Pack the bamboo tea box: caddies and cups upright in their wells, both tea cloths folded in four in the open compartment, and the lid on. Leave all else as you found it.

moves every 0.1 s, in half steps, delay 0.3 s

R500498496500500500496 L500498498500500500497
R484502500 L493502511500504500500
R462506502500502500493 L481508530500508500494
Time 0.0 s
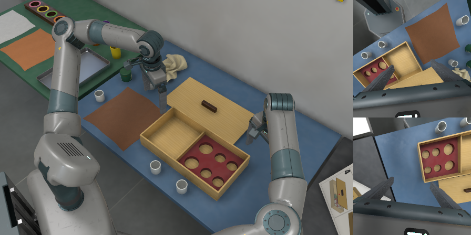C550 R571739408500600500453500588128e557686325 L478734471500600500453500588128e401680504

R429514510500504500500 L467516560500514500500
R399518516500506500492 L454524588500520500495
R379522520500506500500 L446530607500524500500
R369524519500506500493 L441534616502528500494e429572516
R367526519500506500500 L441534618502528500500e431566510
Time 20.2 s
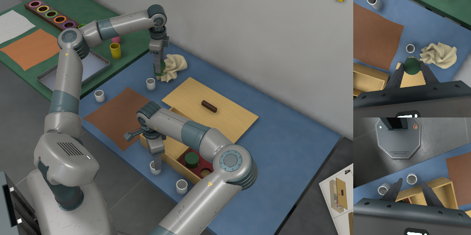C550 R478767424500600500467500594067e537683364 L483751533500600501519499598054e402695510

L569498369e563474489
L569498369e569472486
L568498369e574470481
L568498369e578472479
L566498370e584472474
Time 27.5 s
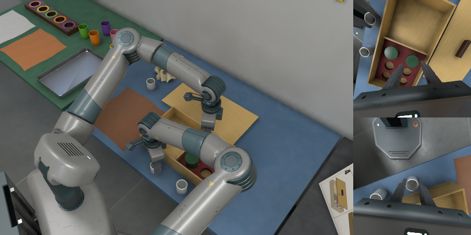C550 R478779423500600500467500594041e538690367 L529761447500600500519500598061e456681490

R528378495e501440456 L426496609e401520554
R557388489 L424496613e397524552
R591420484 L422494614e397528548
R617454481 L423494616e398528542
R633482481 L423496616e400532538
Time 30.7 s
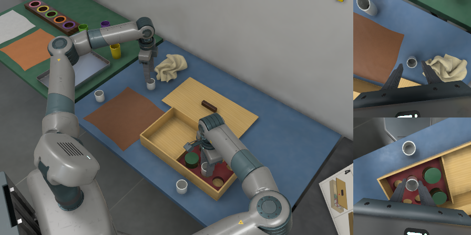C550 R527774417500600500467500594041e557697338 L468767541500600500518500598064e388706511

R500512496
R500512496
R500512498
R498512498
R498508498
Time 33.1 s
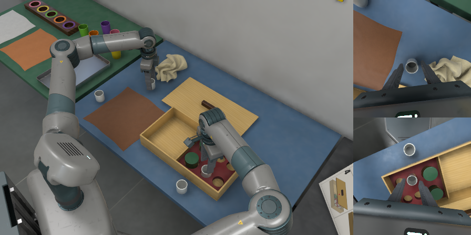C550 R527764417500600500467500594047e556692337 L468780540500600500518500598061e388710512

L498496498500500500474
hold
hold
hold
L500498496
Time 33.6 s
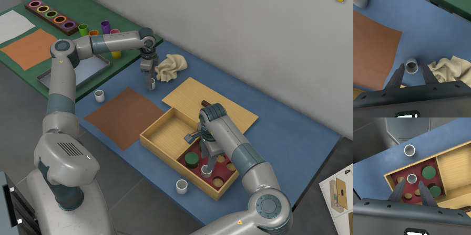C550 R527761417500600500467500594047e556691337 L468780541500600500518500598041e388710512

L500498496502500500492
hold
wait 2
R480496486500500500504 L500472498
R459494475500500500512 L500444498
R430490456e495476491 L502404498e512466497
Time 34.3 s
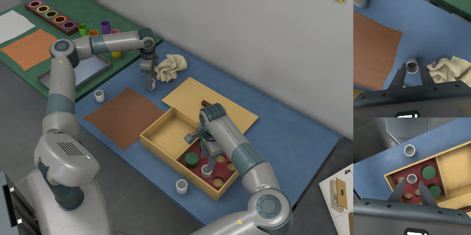C550 R527761417500600500467500594047e556691337 L468780540500600501518499598041e387710512

R411490444500500500506 L501382492e515454494
R400500437 L515376474
R400514437 L531386450
R422532451 L552420424
R446540466 L567452402
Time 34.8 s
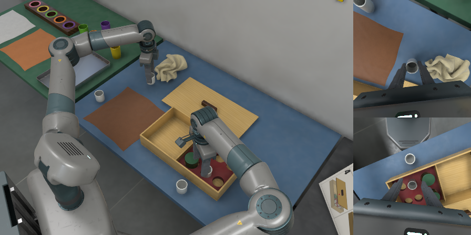C550 R517760411500600500467500595065e555687335 L469765540500600500518499598041e388704511

R472534481 L576480389e558464495
R487518489 L579492382
L579496382
L579496380
L579498382e579468489
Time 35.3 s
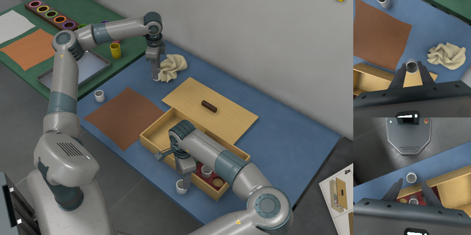C550 R504766403500600500467500595065e555688336 L480753524500600501518499598041e398696510

L579498382e585464484
L579498384e588464480
L579498382e596466475
L579496382e598470473
L579496382e603470466
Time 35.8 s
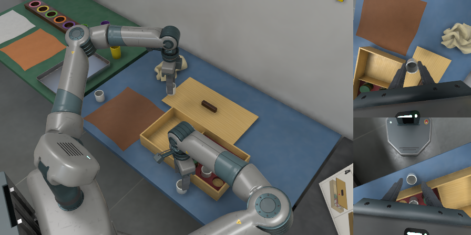C550 R503767403500600500467500595065e555688336 L497753500500600501518499598041e414689508

L579496382e602472462
L579498382e604476458
L579498382e605478452
L579498382e607480447
L579498382e606482441
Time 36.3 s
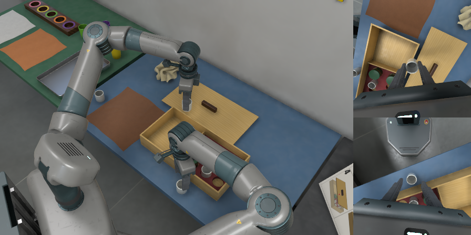C550 R503767402500600500467500595065e555688336 L513752477500600501518499598041e434682501

L579496382e605484436
L579498384e605488430
L580500386e602494428
L570520395e593504433
L558542411e582520446
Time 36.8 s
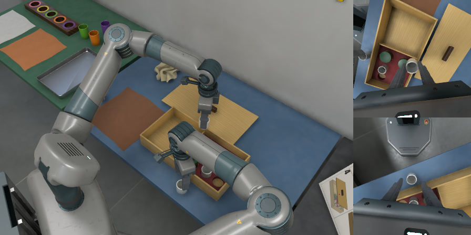C550 R503767403500600500467500595065e555688336 L530752453500600501518499598041e455678488

L538568441e561534469
L519584470e541544489
L507584489e525544503
L500576496e517540506
L498548498e511528505
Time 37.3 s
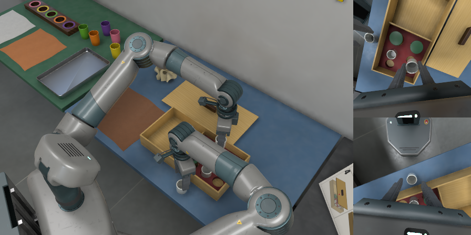C550 R504767402500600500467500595065e555688336 L543762435500600501518499598041e471681478

L498526498e506518503
Le504508502
hold
hold
hold
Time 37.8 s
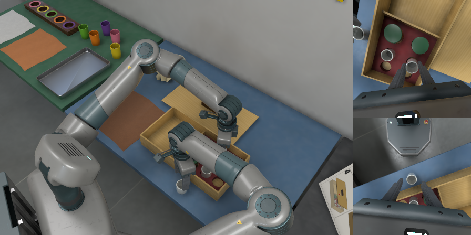C550 R503767402500600500467500595065e555688336 L543772435500600501518499598041e472686479

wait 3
L498496500
hold
hold
L500500498
L498502498
L498508498
L498510498
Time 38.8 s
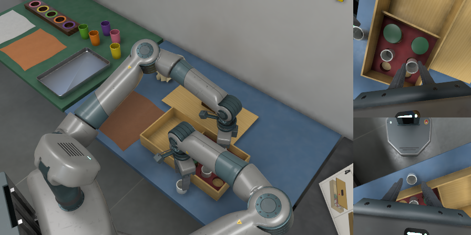C550 R503767402500600500467500595065e555688336 L543772435500600500518499598041e472686480

L498512498
L498512498
L498514498
L498514498
L498514498
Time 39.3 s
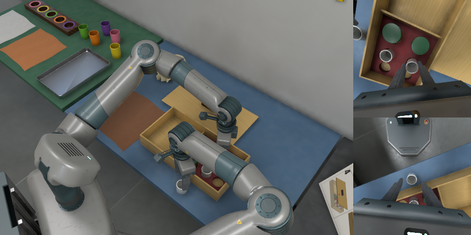C550 R503767402500600500467500595065e555688336 L543774435500600500518500598041e473687480

L498512498
L498512498
L500512498
hold
hold
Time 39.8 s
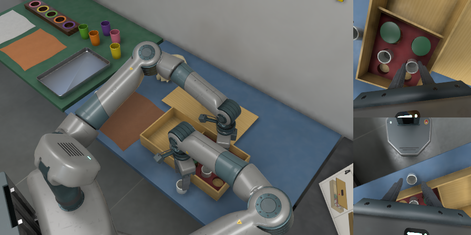C550 R503767402500600500467500595065e555688336 L542777435500600501518499598041e473689480

L498498498
hold
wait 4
R498524496 L500498500500500500510
R498548496500500500497 L500496500500500500506
R497570494 L500480500
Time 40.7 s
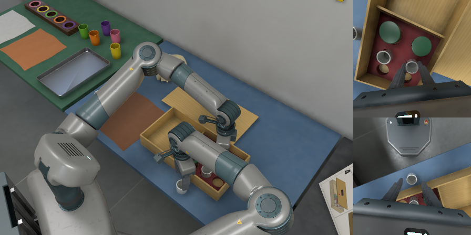C550 R503767402500600500467500595065e555688336 L542778435500600500518499598041e473689480

R500572496 L500462498
R498552496 L500434498
L498416498
L498416498
L498432498e493470491
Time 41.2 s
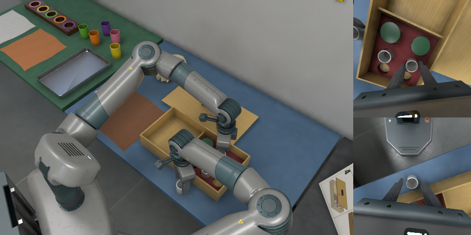C550 R503778402500600500467500595062e557696338 L543774435500600500518500598047e473688480

L498458498e497482492
L500480498e501492494
Le504500496
R500498498500500500473
hold
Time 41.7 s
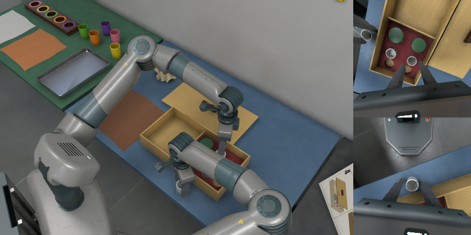C550 R503780402500600500467500595062e557696338 L543761435500600500518500598047e471682479

hold
hold
hold
R498498500500500500492
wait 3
R500474498 L477498513500498498500
R500446498e493466489 L453496528500496496503
R500410498e488444481 L421496549499492494500
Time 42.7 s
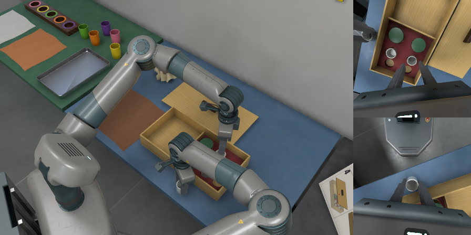C550 R503779402500600500467500595041e557696338 L543761435500600500518500598047e471681479

R502386500500502498500e485432476 L398494562499490492500
R520380502500512498500e486436469 L385496572501488492500
R543388505500522500500e491446461 L382496574501488490500
R565420509500534500500 L381496572501486492500
R582450511500542500500 L381496572501486492504
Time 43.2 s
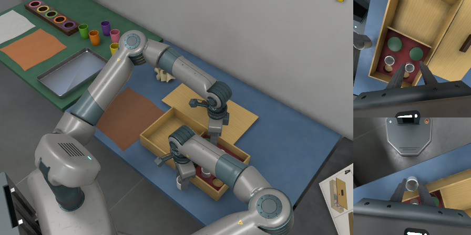C550 R504766402500600500468500595041e554686335 L531761443504600500514499599050e454680490

R590478512500546500500 L382496574501486492500e354522557
R592492514500548498500 L382496574501486492500e349530552
R594498513502548498500 L382496574501488492500e344538544
R592504512502546498500 L381496572501488492500e343552538
R586522510502542498500 L382496574501488492500e342560528
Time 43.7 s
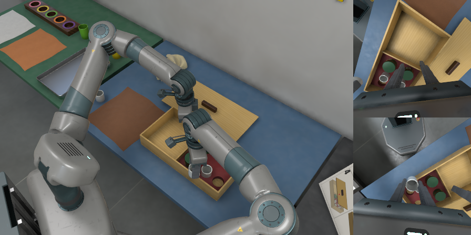C550 R518752404499600500493500600041e555682327 L507760459511599502504498600054e424683504

R576544509500538498500 L382496574501486492504
R553568506500526498500 L382494574501486492500
R529584503 L382496574501486492500
R510584499e515544506 L382496574501486492500
R502574498502502500500e511538507 L382494574501486492500
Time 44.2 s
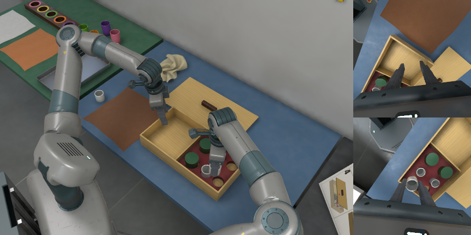C550 R536757407500600500523500597041e557686325 L482760474518598503495498600058e390697510

R500548496 L380494574501486492500
L380494574501488492504
R498506498500500500500 L380496574503488492500
L382494576503486492500e409624448
L382496576503486492500e421610443
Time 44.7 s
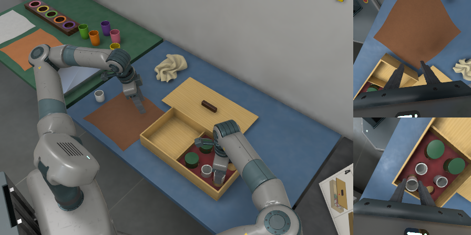C550 R538772407500600500527500596041e560693326 L456759491525597505485499599062e360721505

L382494576501486492503e422592438
L380496576501486494500e418560433
R500498496 L378496576501486494500e411534426
L380504576501486494500e410514422
L386516574503488494500e408500416
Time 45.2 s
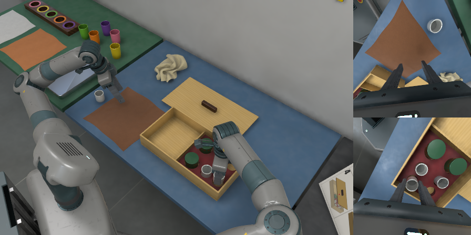C550 R538772408500600500527500596041e560693326 L435759505531595508477500597065e342744493

L408532559504490496500e421490425
L436542540e436486437
L466534520e463488462
Le480490480
L494506501500500500500
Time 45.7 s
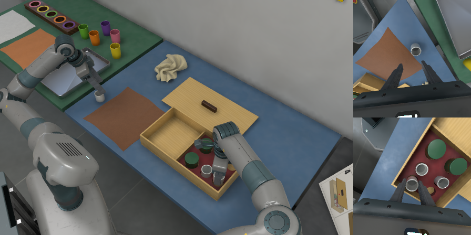C550 R538772407500600500527500596041e560693326 L412763520535593511469501595065e325745477

hold
L500496498
L500496498
R500500498
R500502498
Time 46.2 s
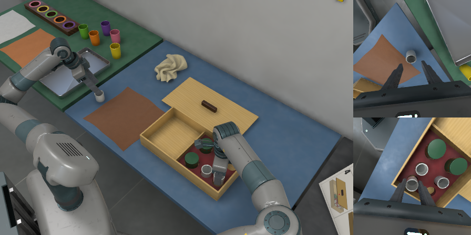C550 R538772407500600500527500596041e560693326 L409766522535593512468500595065e322744474

R498506498
R498508498
R498512498
R500514498
R500514498
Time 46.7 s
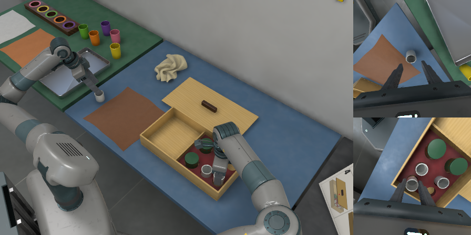C550 R538773408500600500527500596041e560694326 L410766522535593512468500595065e322744474

R500514498
R500512498
R500512498
R500512498
R498512498
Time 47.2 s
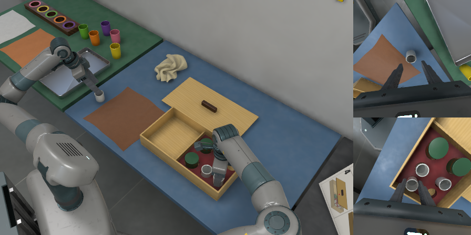C550 R538776408500600500527500596041e560696327 L410766522535593512468500595065e322744474

R498508498
hold
R500498498
hold
hold
hold
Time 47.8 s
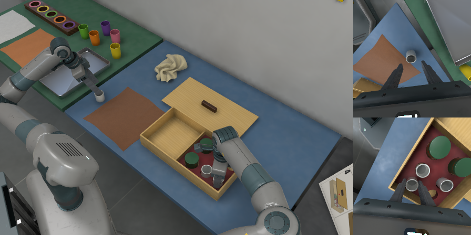C550 R538778408500600500527500596041e561697327 L410766522535593512468500595065e322744474

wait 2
R498498498500500500510 L500522498
R498496498500500500506 L502548498500500500497
R498480498 L502568498e488518479
R500462498 L502568498
R500434498 L500548498
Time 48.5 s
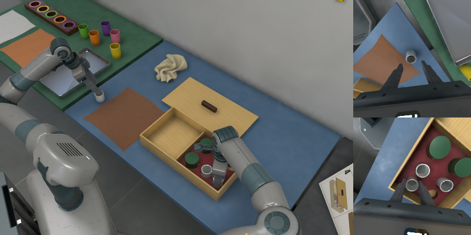C550 R538778408500600500527500596047e561697327 L410771522535593511468501595062e321744473

R500418496
R500420496
R500434496 L500500496
R500458498
R500478498 L500498498
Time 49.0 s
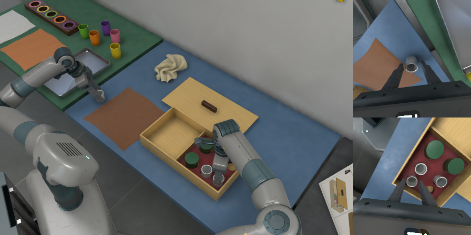C550 R538766408500600500527500596047e559691326 L410779522535593511468500595062e320746470

hold
L500498498502500500473
hold
hold
hold
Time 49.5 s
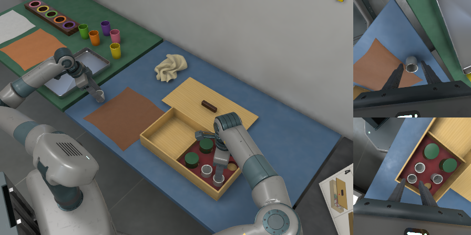C550 R538761408500600500527500596047e558688325 L410779522535593511468500595051e320746470

hold
L500498498500500500493
L500498498500500500504
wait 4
R518490482 L500470498
R540482463 L500440498e512488521
R567468438 L502400498e522478536
R586462422e510494414 L507376491e534470546
R597456412e509492406 L528374479500504500500e536450554
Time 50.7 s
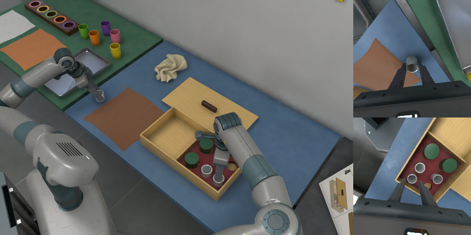C550 R539761407500600500527500596047e559688323 L410777522535593512468500595040e320746471

R600454410e505494407 L554390460500506500500e541438558
R602454408e504498411 L584426440498510500500e547442559
R600456410e501500419 L604460428498512500500e555454562
R587462419 L618484420498514500500e562462563
R569468438 L621494418500516498500e572466564
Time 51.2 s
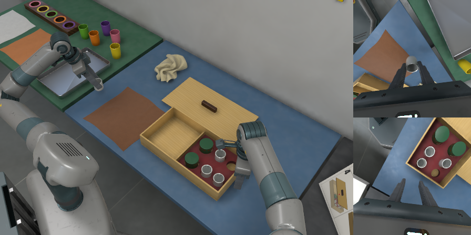C550 R557753391500600500527500596047e561687304 L415755518535593512470500595040e327736481

R542478459 L621496416500516498500
L619498416500516498500
L621498416500516498500
R502498498 L621498416500516498500
L621498414500516498500
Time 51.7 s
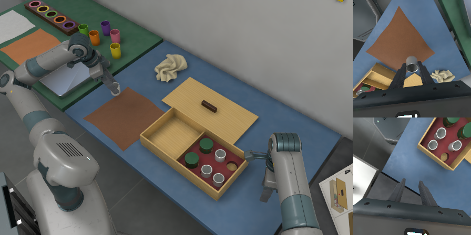C550 R572746378500600500527500596047e560687294 L439752503536593508479500598040e342729495

L621496414498514498500
L621498414498514500500
L621496416500514500500e646454548
L621498416500516500500e651452537
L621496416500516498500e652456527
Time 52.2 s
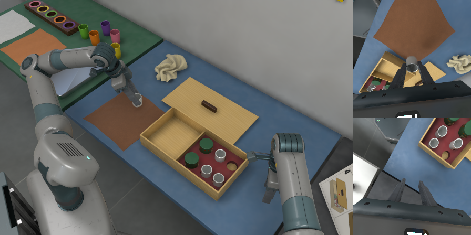C550 R573746378500600500527500596047e560687294 L466752484537593503490500600040e367719507

L621496416500516498500
L621496416500514498500
L621498416500514498500
L621498416500514498500
L619498416500516498500e651478481
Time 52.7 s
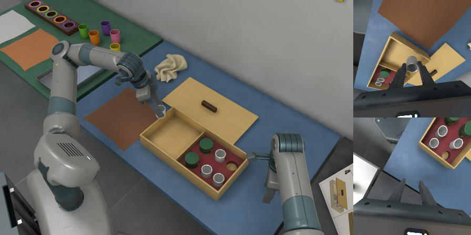C550 R573746378500600500527500596047e560687294 L489752469537593500500500600040e398710513

L619496416500516498500e648476471
L619498416500516498500e643478463
L619496416500514498500
L619498416500514498500
L621498416500514498500
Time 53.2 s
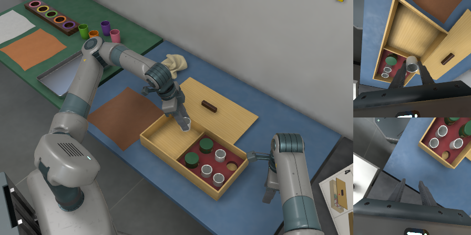C550 R573746378500600500527500596047e560687294 L514752452536593496511500599040e430705509

L621498418500516498500
L620500420500514498500
L608516425500514498500e607506435
L593536435500512498500
L563564456
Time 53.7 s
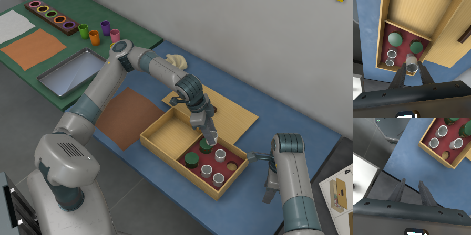C550 R573746378500600500527500596047e560687294 L539752435536593492521501598040e457704498

L533582476
L511588493
R496498500 L500578500
L498552500
L498526500
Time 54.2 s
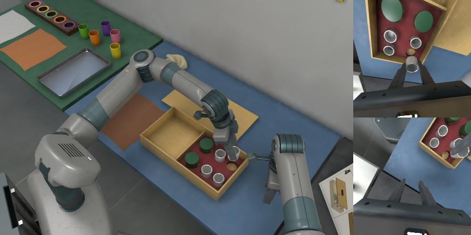C550 R573746377500600500527500596047e560687294 L554763425535593489527501596040e469710490

hold
hold
hold
hold
hold
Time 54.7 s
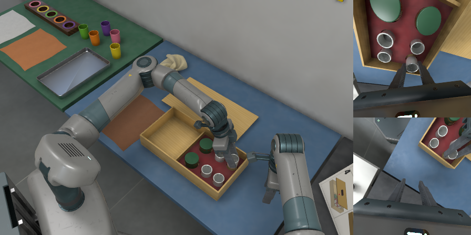C550 R573746377500600500527500596047e560687294 L554771425536593489527501596040e469714491

hold
hold
R496498500
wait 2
L498500500
L498502498
L498506498
L498510498
L498512498
L498514498
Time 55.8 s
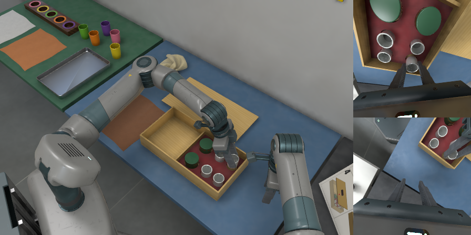C550 R572746378500600500527500596047e560687294 L554772425536593489527501596040e469715491

L498514498
L498514498
L498514500
L498512500e500502500
L498512500e498504502
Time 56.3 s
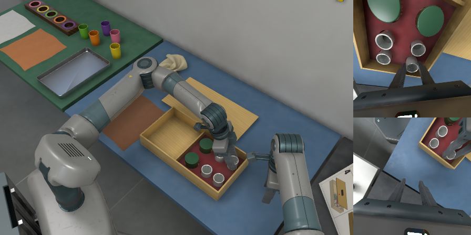C550 R572746378500600500527500596047e560687294 L555775425536593489527501596040e470716491

L498512500
R498496500
hold
hold
hold
